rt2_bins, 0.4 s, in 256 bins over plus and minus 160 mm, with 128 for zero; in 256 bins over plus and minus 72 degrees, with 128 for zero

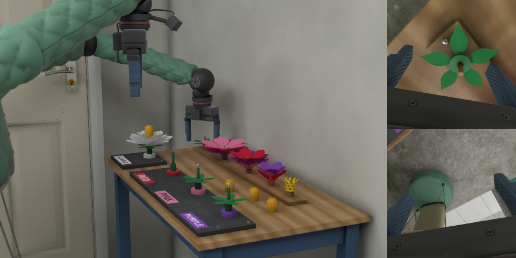R 547 -371 362, 0 0 -100, 0 -100 0, 110. L 732 480 44, 0 0 -100, 83 -56 0, 100. Camera 612 -1721 565, 4 98 -21, 100 -4 -1

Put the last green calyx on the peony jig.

0 128 128 128 128 128 128 0 128 128 129 128 128 128 78
